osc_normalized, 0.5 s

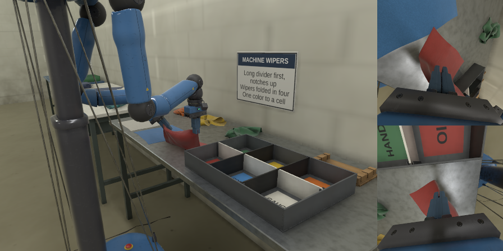R 394 -105 123, 0 0 -100, -100 -7 0, 2. L 361 106 86, 46 -37 -80, 63 -50 59, 6. Base. Camera -264 -1117 512, 50 82 -29, 85 -53 -5

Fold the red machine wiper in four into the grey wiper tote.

[0.099, 0.034, -0.033, 0.000, -0.002, 0.139, 1.00, -0.021, 0.018, -0.111, 0.009, 0.026, 0.140, 1.00, 0.000, 0.000, 0.000]
